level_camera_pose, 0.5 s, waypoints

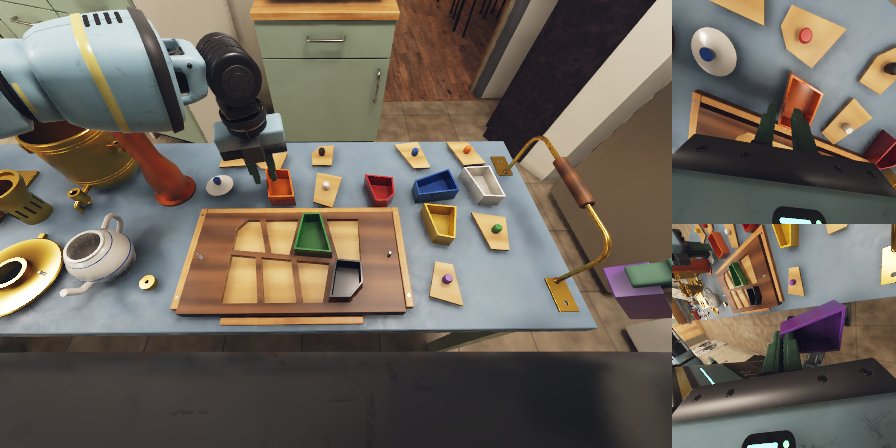R 307 245 88, -63 77 9, 77 64 -4, 2. L -145 397 360, 0 100 0, 97 0 23, 22. Base. Head 0 58. Camera 1199, 0 85 52, 100 0 0
R577561272437577509577564496002 L464599340500600500597500523022 B500500500 E500500

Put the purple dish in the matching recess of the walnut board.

R554567276437576488565561546000
